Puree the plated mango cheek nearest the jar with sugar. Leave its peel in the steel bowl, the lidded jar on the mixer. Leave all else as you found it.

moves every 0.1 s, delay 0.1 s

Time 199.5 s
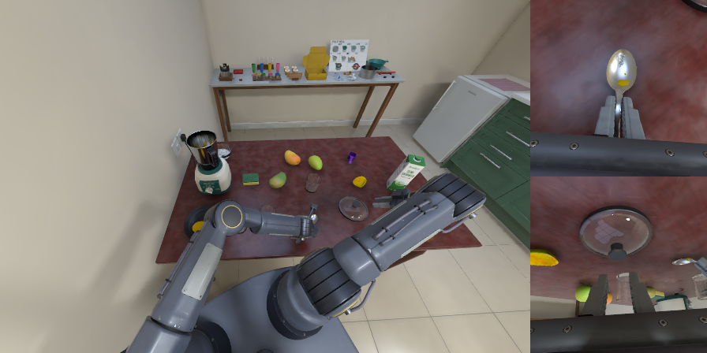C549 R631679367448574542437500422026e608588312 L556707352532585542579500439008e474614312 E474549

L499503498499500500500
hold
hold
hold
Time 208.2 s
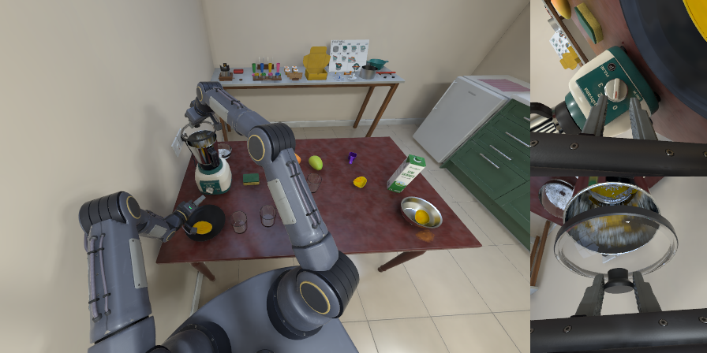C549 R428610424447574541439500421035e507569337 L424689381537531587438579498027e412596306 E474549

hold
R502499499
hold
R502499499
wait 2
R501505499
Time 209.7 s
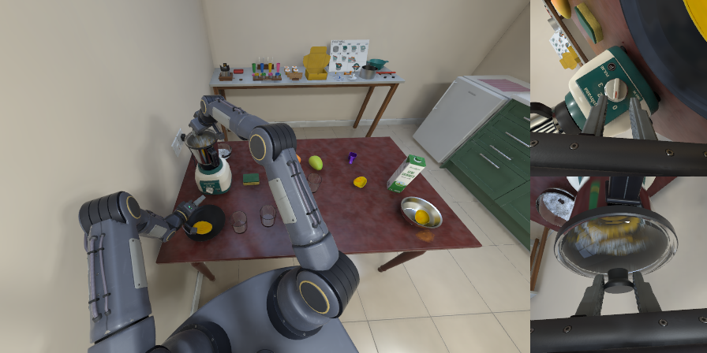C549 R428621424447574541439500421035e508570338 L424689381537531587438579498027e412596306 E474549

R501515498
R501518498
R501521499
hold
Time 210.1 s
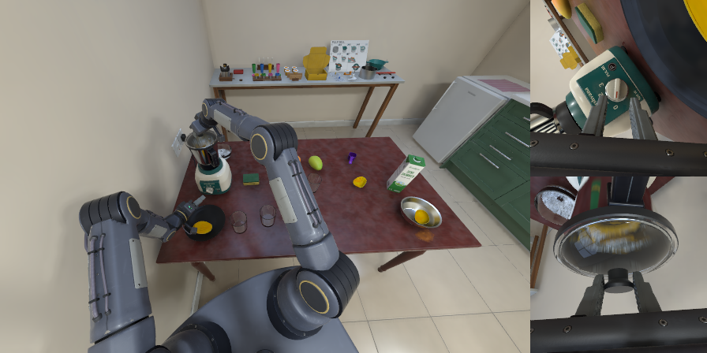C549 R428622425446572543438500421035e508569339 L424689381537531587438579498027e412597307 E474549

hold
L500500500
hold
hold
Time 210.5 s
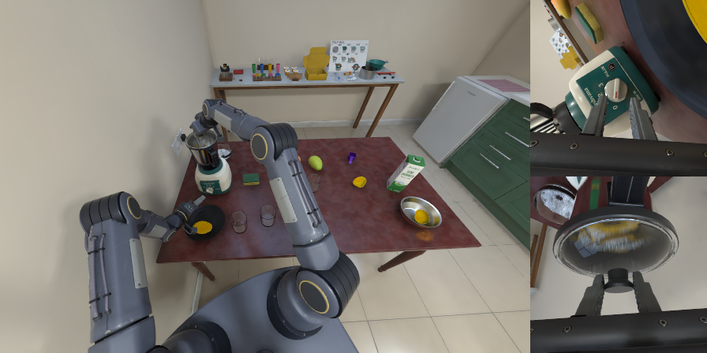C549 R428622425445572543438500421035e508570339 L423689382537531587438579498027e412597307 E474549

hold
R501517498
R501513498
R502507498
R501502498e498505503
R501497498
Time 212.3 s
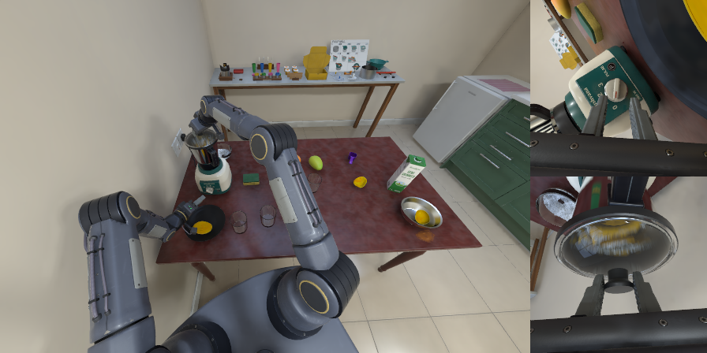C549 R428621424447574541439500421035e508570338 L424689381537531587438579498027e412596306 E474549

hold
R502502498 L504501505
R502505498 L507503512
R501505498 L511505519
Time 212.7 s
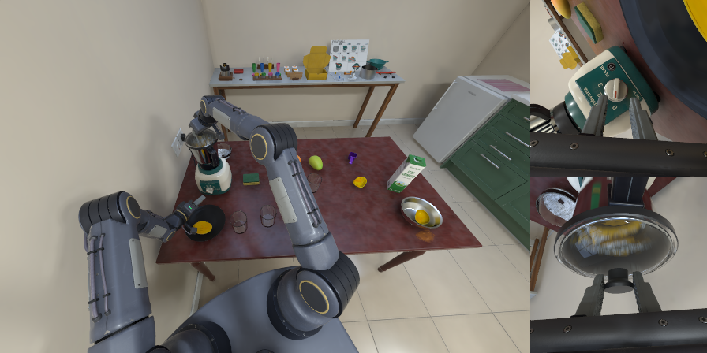C549 R428621424447574541439500421035e508570338 L424689381537531587438579498027e413597306 E474549

L512506522
L511507520
L508505517
L505503511
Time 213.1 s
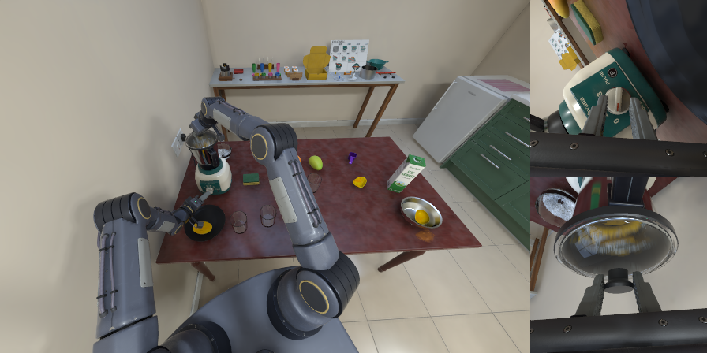C549 R428622424447574541439500421035e508570338 L428692390538531587439579498027e416602309 E474549

L504501508
L503501504
hold
hold
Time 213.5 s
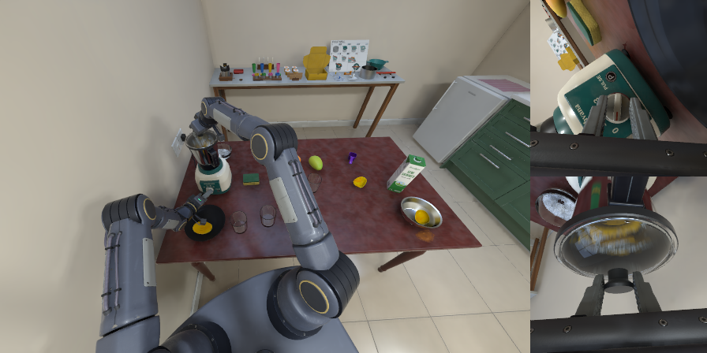C549 R428622424447574542439500421035e508570339 L430694394538532587438579498027e417604310 E474549

hold
L500498501501500500494
hold
hold
hold
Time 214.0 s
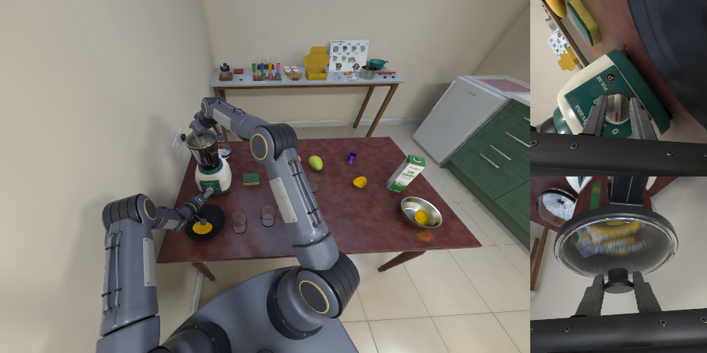C549 R428622424447574542439500421035e508570339 L430694394537532587438579498027e417604310 E474549

L500498501501500500494
hold
L500498501500500500494
hold
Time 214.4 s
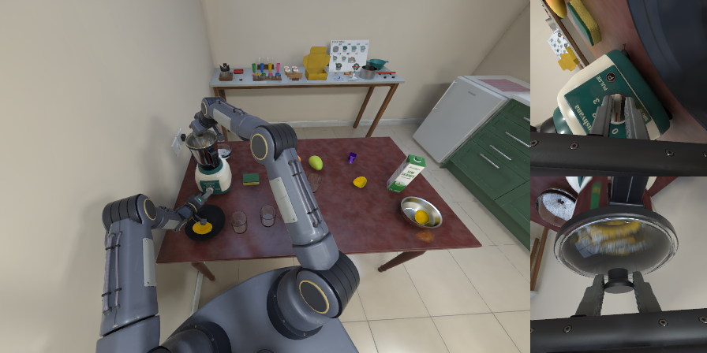C549 R428622424447574542439500421035e508570339 L430694394538531587438579498015e417604310 E474549

L500498501500499500497
hold
L499499501501500500500
hold
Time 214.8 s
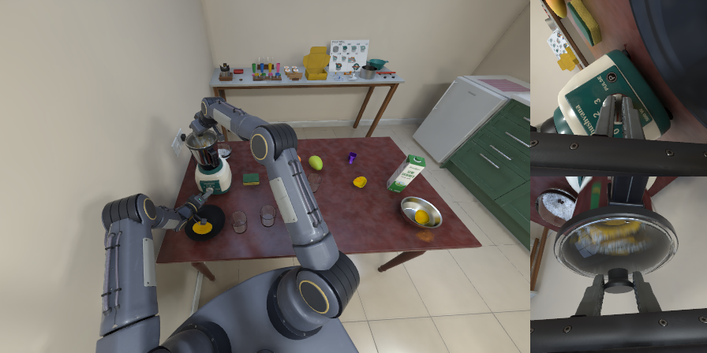C549 R428622424447574542439500421035e508570339 L430693394537532587438579498009e417604310 E474549

hold
hold
L499499501500499504500e506498502
L499499501500499509500e511494503
L499499501500500515500
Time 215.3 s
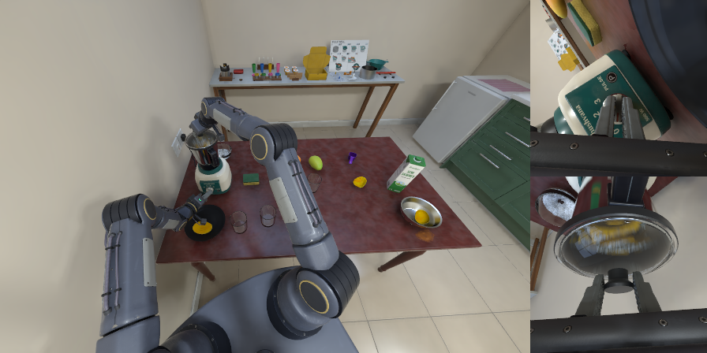C549 R428622424447574542439500421035e508570339 L430694394537532587437578498009e418604310 E474549

L499499501500500518500
L499499501500500520500
L499499501500500520500
L499499501500500520500
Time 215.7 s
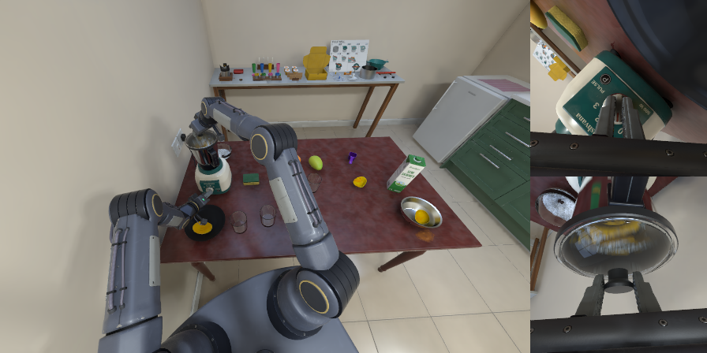C549 R428622424447574542439500421035e508570339 L430694394529540587421562497009e424599311 E474549

L499499501500500520500
L499499501500500520500e531494504
L499499501500500520500
L499499501500500520500
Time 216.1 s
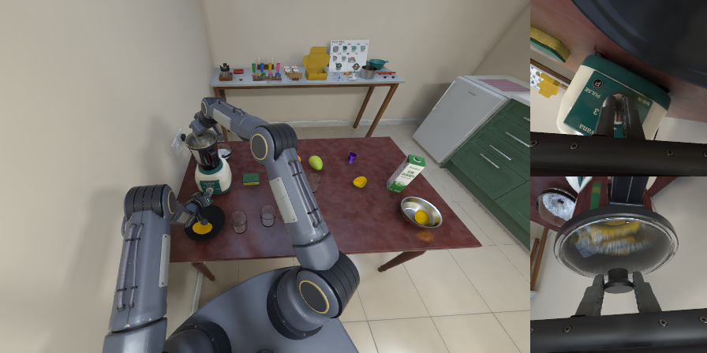C549 R428622424447574542439500421035e508570339 L430694394516547587407538497009e435595313 E474549

L499499501500500520500
L499499501499500520500
L499499501499500519500
L499499501500501519500e540509499
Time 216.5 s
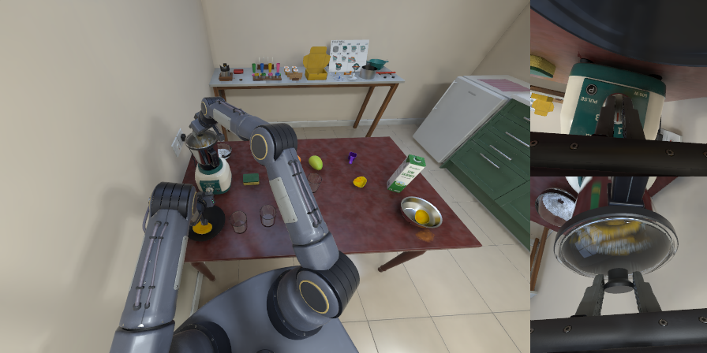C549 R428622424447574542439500421035e508570339 L429694394502551586401511496009e449595314 E474549

L499499501500501519500
L499499501499501520500
L499499501499500520500
L499498501500500517500
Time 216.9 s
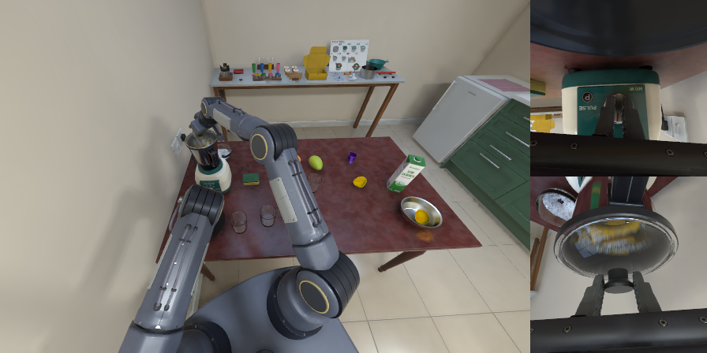C549 R428622424447574542439500421035e508570339 L429694394489550586401484497009e465599313 E474549

L499498501500501512500
L500498501500501507500
hold
hold
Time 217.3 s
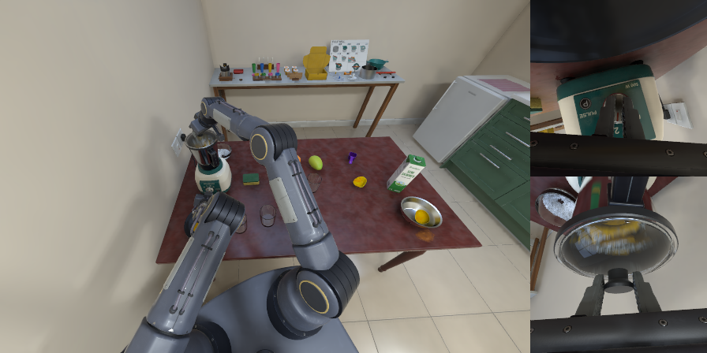C549 R428622424447574542439500421035e508570339 L428694394480548585406466496009e476604310 E474549

hold
hold
hold
hold
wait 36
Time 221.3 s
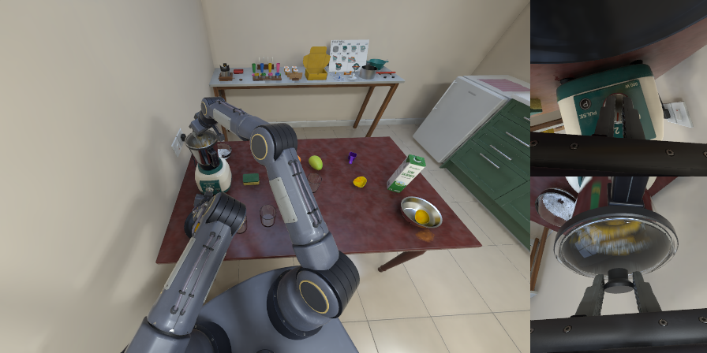C549 R428622424447574542439500421035e508570339 L428694394480548585406466496009e476604310 E474549

hold
hold
hold
hold
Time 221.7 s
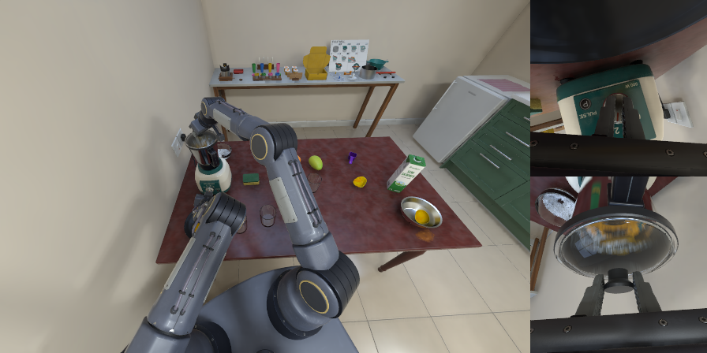C549 R428622424447574542439500421035e508570339 L428694394480548585406466496009e476604310 E474549

hold
hold
hold
hold
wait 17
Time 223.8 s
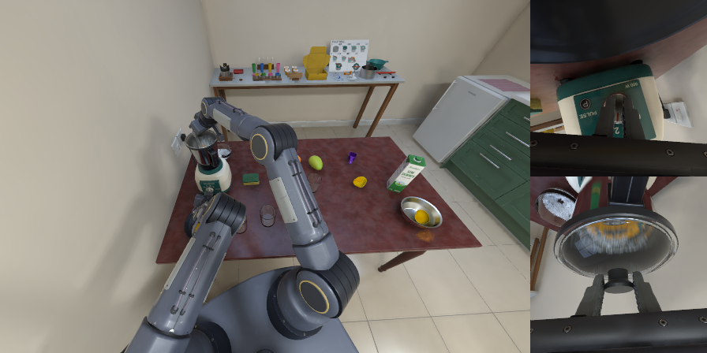C549 R428622424447574542439500421035e508570339 L428694394480548585406466496009e476604310 E474549

hold
hold
hold
hold
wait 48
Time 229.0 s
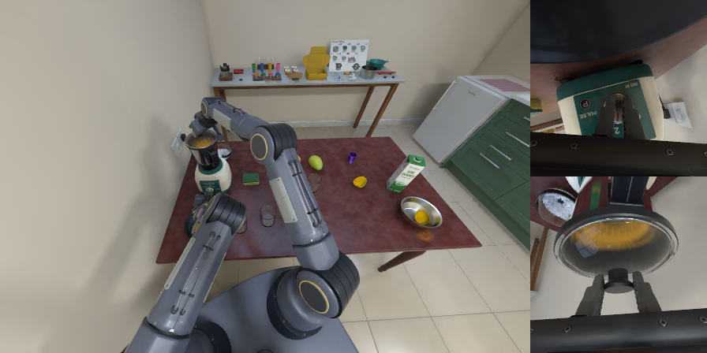C549 R428622424447574542439500421035e508570339 L428694394480548585406466496009e476604310 E474549

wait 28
L500499501501501496500
L500499501501501491500
L500499501501501486500
L501499501501500482500
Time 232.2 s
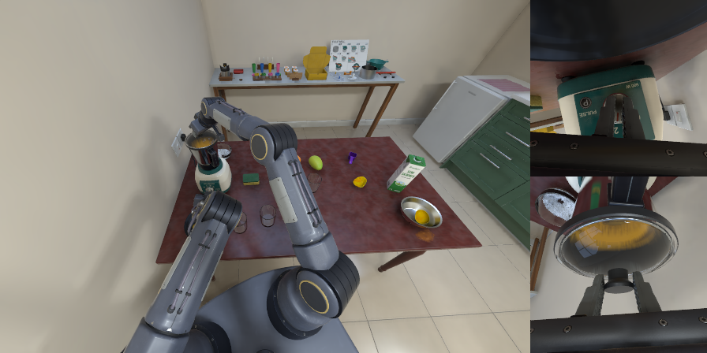C549 R428622424447574542439500421035e508570339 L428694394483549586404472497009e473602311 E474549

L501499501501500480500
L501499501501501479500
L501499501501501479500e456492502
L501499501501501480500
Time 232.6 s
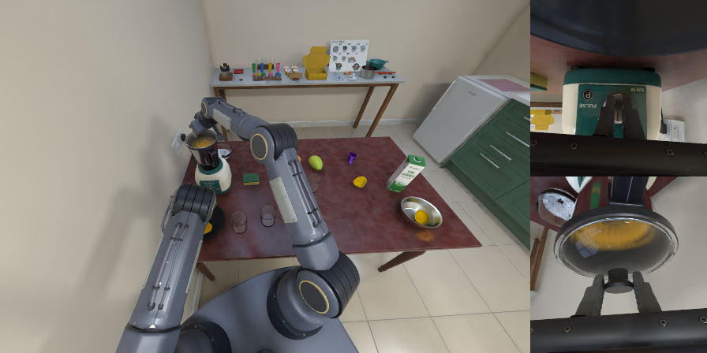C549 R428622424447574542439500421035e508570339 L429694394496551586400498496009e456596313 E474549

L501499501501500480500
L501499501501500480500
L501499501501501479500
L501499501501501480500
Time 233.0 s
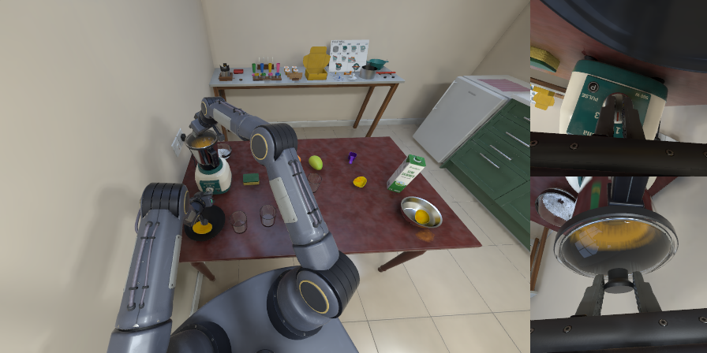C549 R428622424447574542439500421035e508570339 L429694394512549587405529496009e437595313 E474549

L501499501501501479500
L501499501501500479500e471511496
L500499501501500480500
L500498501501500480500
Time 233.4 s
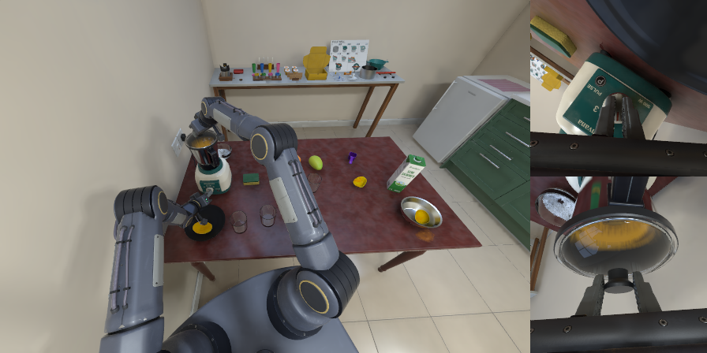C549 R428621424447574542439500421035e508570339 L430693394525542587417556497009e424598311 E474549

L500498501501500480500
L500498501501500480500
L500498501501500483500
L500499501501500488500
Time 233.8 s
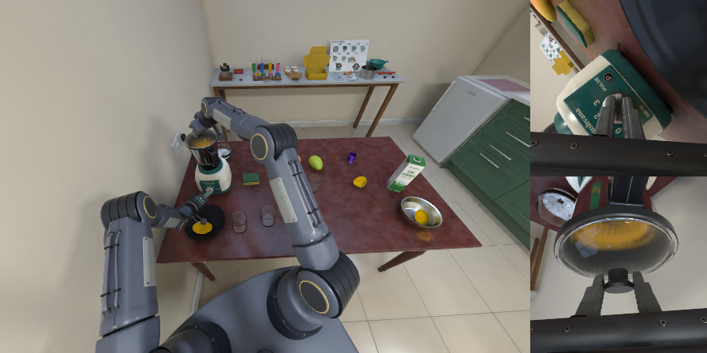C549 R428621424447574542439500421035e508570339 L430693394536533587436577497009e416603309 E474549

L500499501501500493500
hold
hold
R501503499499500499530 L500499501501500498519
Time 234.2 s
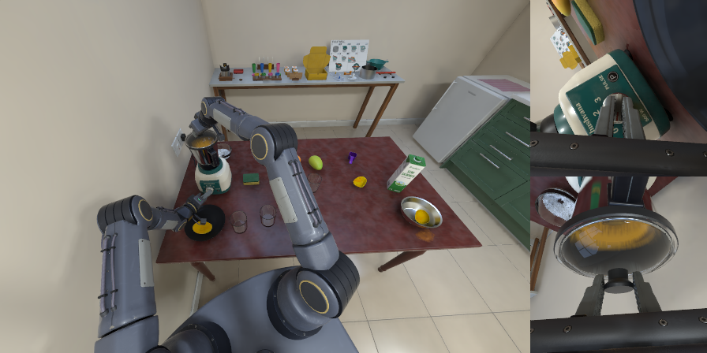C549 R428621424447574542439500421035e508570339 L430693394539530587442581498009e414605309 E474549

hold
hold
hold
hold
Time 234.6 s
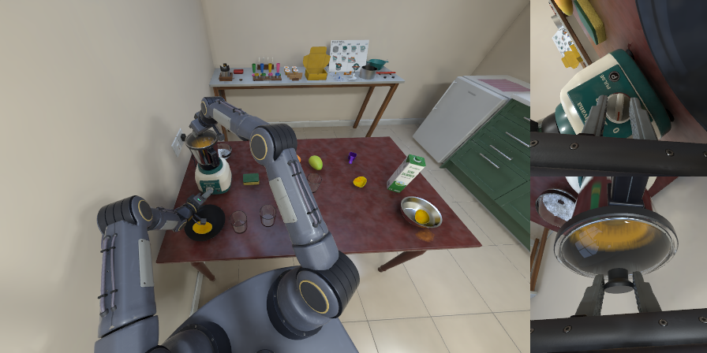C549 R428621424447574541438500421035e508570339 L430693394539529587443582499028e414605309 E474549

hold
hold
hold
hold
R500501498500500500500
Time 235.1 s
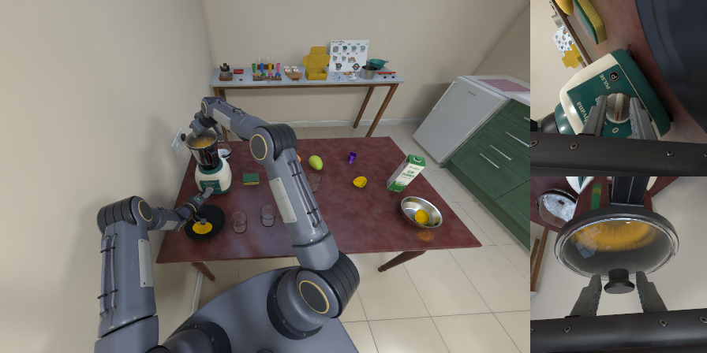C549 R428622424447574541438500421058e508570339 L430693394539529587443582499028e414605309 E474549

hold
hold
R501500499
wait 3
R505492496 L496496493
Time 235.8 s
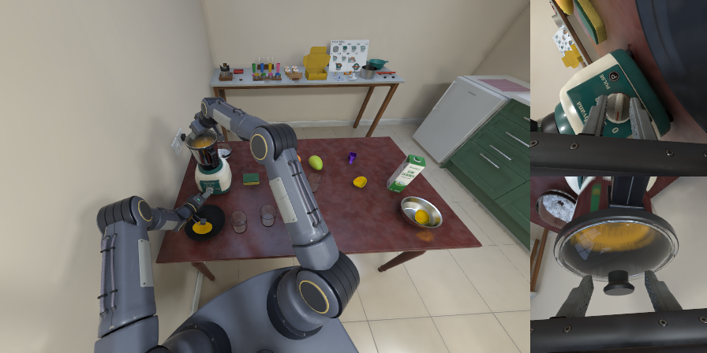C549 R428622424447574541438500421065e508570339 L430693394539529587443582499028e414605309 E474549

R510483492 L493492485e497487496
R516471487 L492485474
R520467483 L496479467
R522464482 L501473464
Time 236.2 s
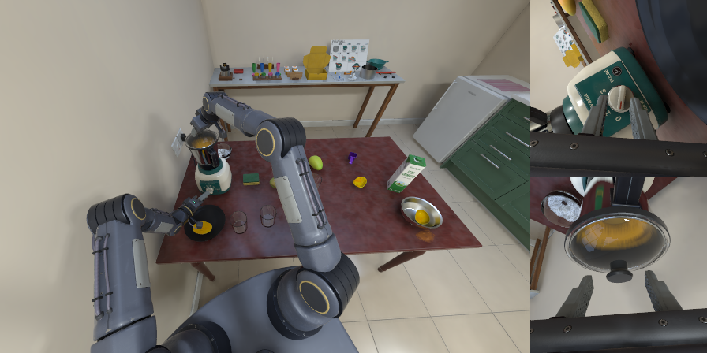C549 R433615420447574541438500421065e512565336 L428689386539529588443582499028e413601307 E474549

R521465483 L508470465
R517471486 L511472471
R513478489 L510478478
R507487493 L506487488
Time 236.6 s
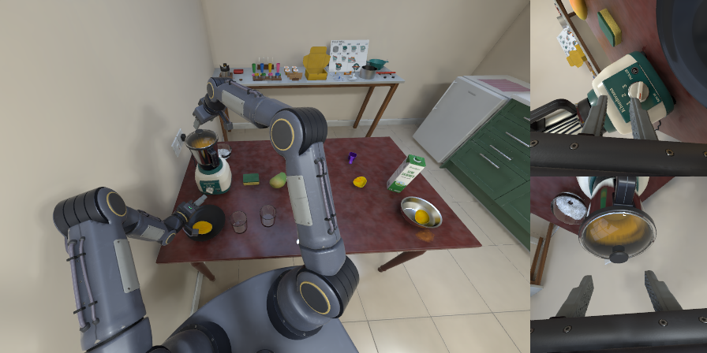C549 R440602415447574541438500421065e519555329 L430678374539529588443582498028e410587302 E474549

R503495497 L503495495
Le504500502
hold
hold
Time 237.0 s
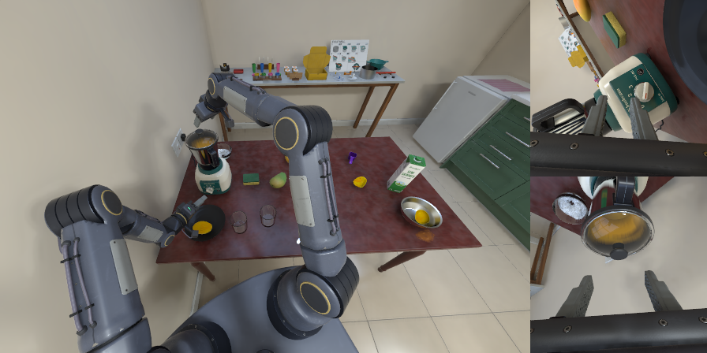C549 R441600414447574541438500421065e521553328 L431676372539529587443582499028e411583300 E474549

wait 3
R500499499
hold
hold
R500500498
hold
hold
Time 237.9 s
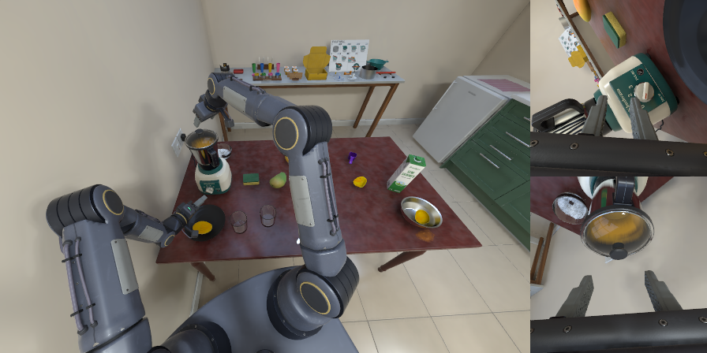C549 R441600414447574541438500421065e521553328 L431676372539529587443582499028e412583301 E474549

hold
hold
hold
hold
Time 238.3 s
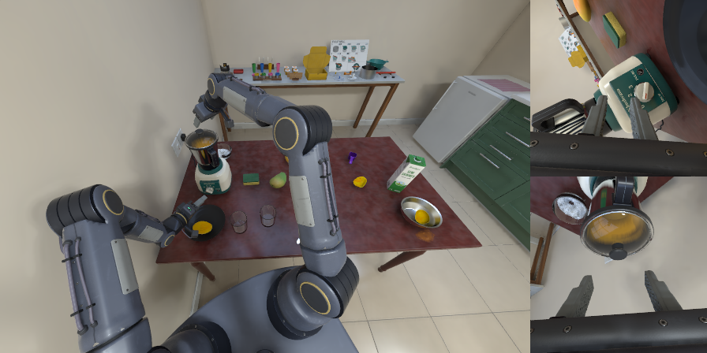C549 R441600414447574541438500421065e521553328 L431676372539529587443582499028e412583301 E474549

hold
hold
hold
hold
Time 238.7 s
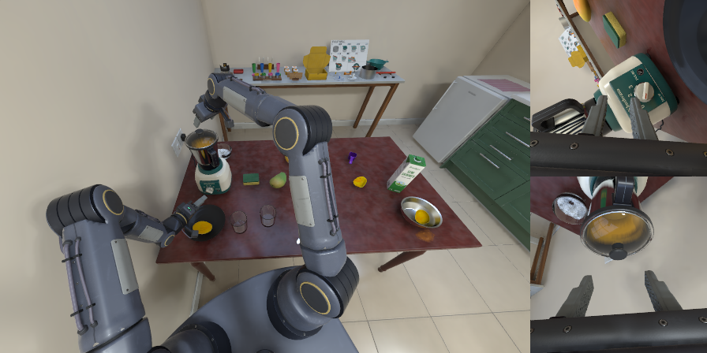C549 R441600414447574541438500421065e521553328 L431676372539529587443582499028e412583301 E474549

done
